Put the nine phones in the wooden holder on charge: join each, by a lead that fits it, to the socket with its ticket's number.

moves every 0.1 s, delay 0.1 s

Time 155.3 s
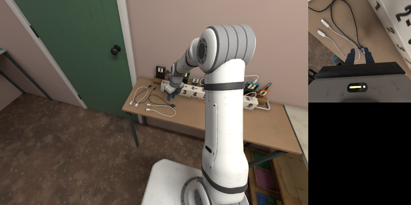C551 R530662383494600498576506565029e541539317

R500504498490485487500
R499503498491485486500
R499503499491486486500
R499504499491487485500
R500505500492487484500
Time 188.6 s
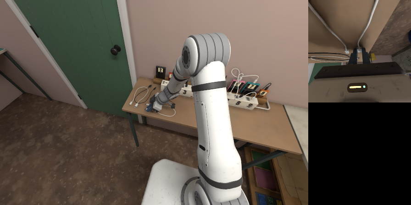C551 R491675371442581508487501401014e534546323

R504478501508495496500
R514471502513493492500
R525473505515491488500
R533477507515491486500
R536481507514491485500
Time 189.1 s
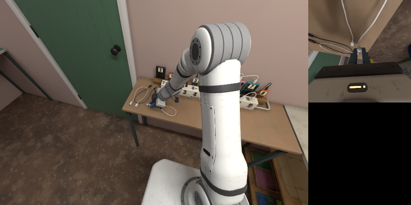C551 R498664372452586518500520402014e536537314

R536486507514491485500
R535489507513490484500
R534491506513490483500
R534491507512490483500
R534491506512490483500
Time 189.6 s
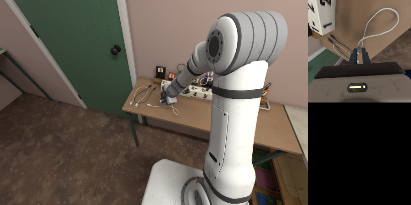C551 R516657376472590533525540412014e541530304

R533491506511490483500
R533491506511490483500
R533490506510490483500
R533491506510490483500
R533491507510490482500
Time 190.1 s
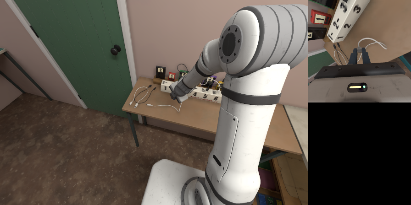C551 R534652379491588547553544428014e544526298

R534492507509490482500
R535491507509490482500
R536491508509490481500
R537491509509490481500
R539492511508491481500
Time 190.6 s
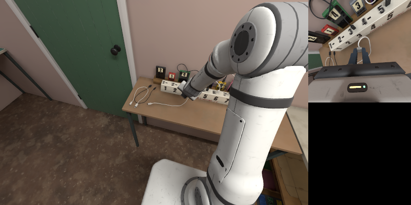C551 R552648384509579561578533447014e547525296

R539493513508491481500
R539496520508491481500
R536501526508491481500
R527508532507491483500
R516513533505491486500
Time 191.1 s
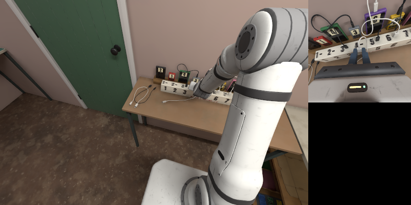C551 R572646394521564574593510465014e553528301

R508514524503493491500
R504511514502496495500
R501506505
R500504502
hold
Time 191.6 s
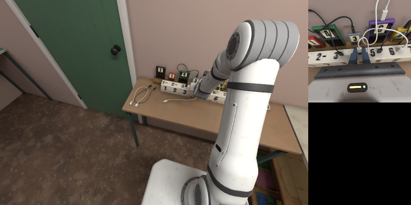C551 R575652403522558578596500473014e556536312

hold
hold
hold
hold
hold
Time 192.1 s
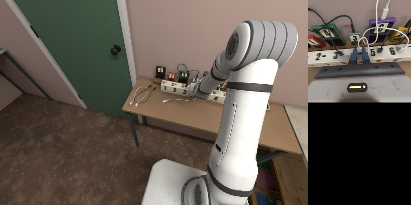C551 R575652403522558578596500473014e556536313

hold
hold
R500503500
R500506500
R500508500
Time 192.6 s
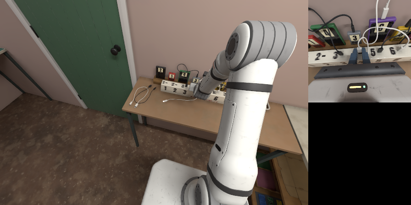C551 R575653403522558578596500473014e556536313

R500506500
R500506500
R500506500
R500509499
R500511499
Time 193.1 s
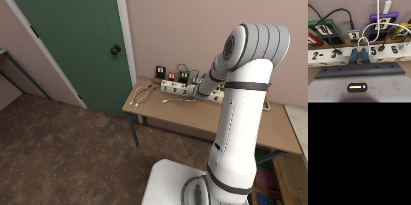C551 R575656403522558579596500473014e556538316

R500511499
R500509500498500500500
hold
R500507500
R500503500
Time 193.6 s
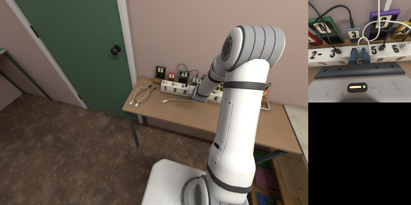C551 R575657404522557579596500473014e557540318

R500499500
R500498500
hold
hold
R500498499500500500514
R500498499500500500510
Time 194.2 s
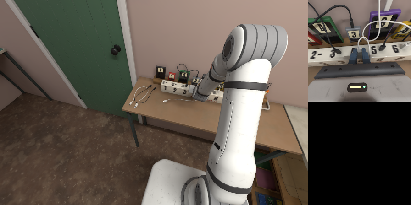C551 R575657403522559578596500473014e556539316

hold
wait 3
R500500500
hold
hold
R497492490
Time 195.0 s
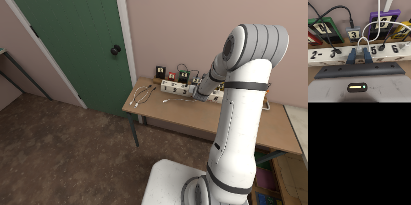C551 R575657403522559578596500473024e556539316

R494484478500501502500
R490479469498505507500
R487482467495509513500
R480489473493510517500
R473496481492510519505
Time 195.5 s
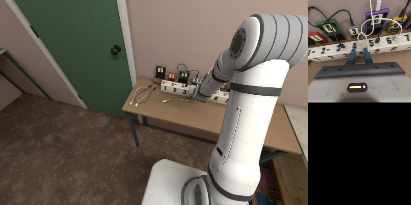C551 R571650392521563575594508467024e554530305

R470502489491510519500
R470505494491510519500
R471506496491510519497
R472506497491511519500
R472505498491511518500
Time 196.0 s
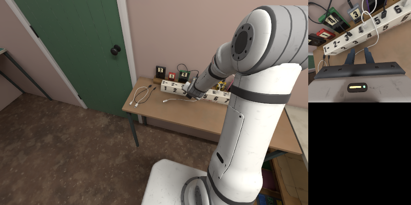C551 R557650386510579561579531447028e549526299

R472506499491511518500
R473506500490511518500
R473505500489511518500
R475504499489511517500
R476504498489511516500
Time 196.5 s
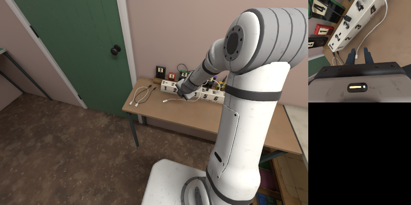C551 R542654385493589546554542427026e547528302

R479505499490510515500
R481505500491508513500
R486503500493506510500
R491501501496504506500
R496500500
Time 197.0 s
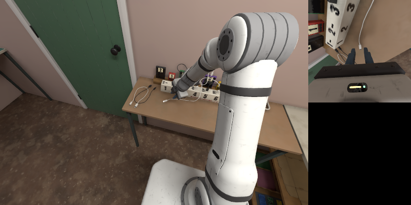C551 R532656384478592533531538413026e547531306

R499500500500500501500
hold
hold
R497502504496499502500
R493505507492498505500
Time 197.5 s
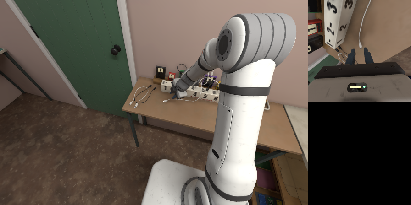C551 R531656385476592532529538412026e547531307

R491509510488496507500
R491510509485495507500
R492511508483495505500
R493511507483495503500
R496512505484496502500
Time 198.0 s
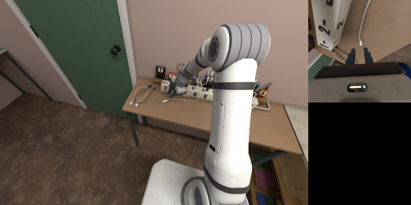C551 R527660389466593509532521407026e548540318

R498513503486496501500
R500511501490497500500
R499507501494499500500
hold
R500500500
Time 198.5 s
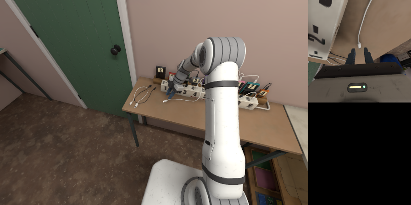C551 R526665390464593487537501407026e548551328

R500500499500499500500
hold
R500500500
R500500500501500500497
R497501498504500502500
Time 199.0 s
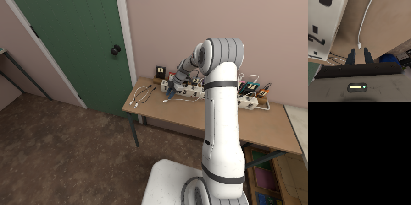C551 R525665390464592486537501407026e547551329

R494504497508499504500
R492511497510499506500
R493519497510499507500
R495519498512499506500
R498513499513499505500
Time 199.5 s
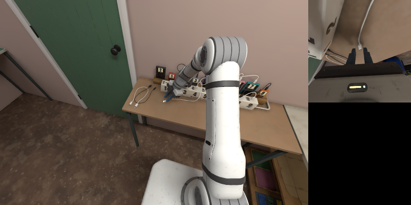C551 R522671389456590499538517409023e548550328

R500505499509500503500
hold
hold
R500499500500500500488
hold
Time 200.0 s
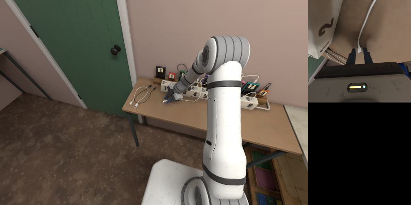C551 R522674389453588508537528412023e549550327

hold
hold
R499500499498500500500
R499502500492500498500
R499504500486500495500
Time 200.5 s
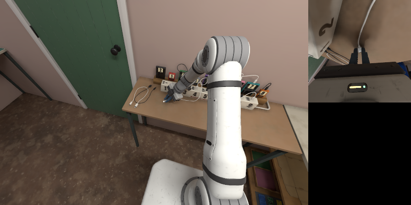C551 R522674389453588506537526411011e549550327

R499506501483500492500
R500508501483500492500
R500509500489500495500
hold
R501506499
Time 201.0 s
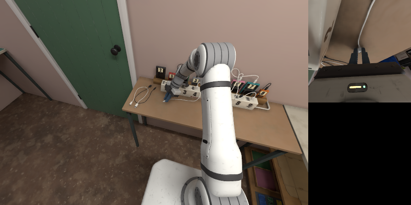C551 R522674390463591485539501408012e546556333

R501504499500500500488
hold
hold
hold
hold
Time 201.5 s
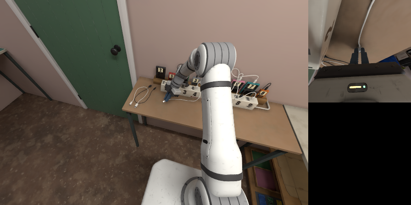C551 R522673390462591485539501408007e546556333

hold
hold
hold
hold
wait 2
R500504498499500499526
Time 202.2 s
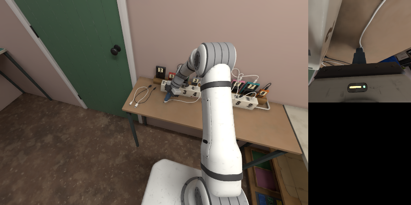C551 R522674390462591485539501408000e546556332

R500503498
R500500498
R501494499
R502486500500500500500
R507479502501501499500
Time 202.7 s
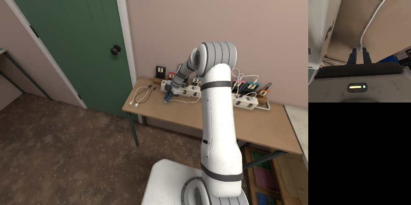C551 R522672389463592485539500408023e546556332

R511478503501502498500
R509486503
hold
R500500500
hold
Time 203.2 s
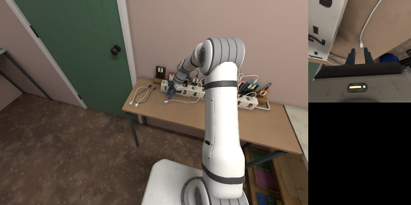C551 R526665390464592486537500407026e548551329

R499502499
R497512495500498501500
R494523492499497502500
R494522493
R496514497
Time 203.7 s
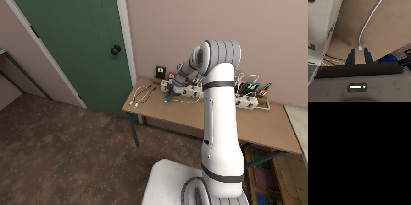C551 R524671388463592484539500408026e547554330

R499505499
hold
hold
R500500500500500500485
hold
hold
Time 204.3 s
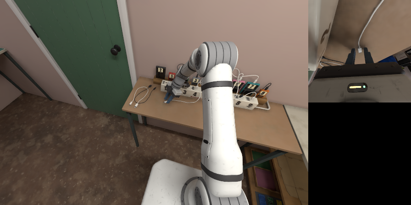C551 R523674388463592484539500408025e547555332

hold
R500502500
R500505500
R500507500
R500505500
